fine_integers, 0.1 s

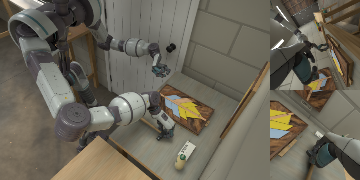R 700 -102 881, 0 -6 -100, 98 -20 1, 16, tips 32 39 153, 33 77 154, 8 76 154. L 582 258 996, 94 -32 -13, 30 94 -15, 6, tips 24 -39 133, 26 -77 135, 9 -54 92. Base. Camera 787 -750 1897, -27 63 -73, 90 43 3
69984,-10193,88143,23946,19579,-681,1634,3194,3948,15300,3308,7693,15402,790,7550,15388,58194,25794,99612,1484,17027,-3537,590,2419,-3938,13308,2645,-7711,13510,888,-5424,9243,0,0,0

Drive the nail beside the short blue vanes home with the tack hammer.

69978,-10215,87848,23937,19558,-727,1797,3209,3803,15308,3281,7715,15380,740,7560,15356,58284,25800,99634,1484,17026,-3536,590,2459,-3897,13314,2649,-7691,13500,888,-5428,9257,10,-8,-1
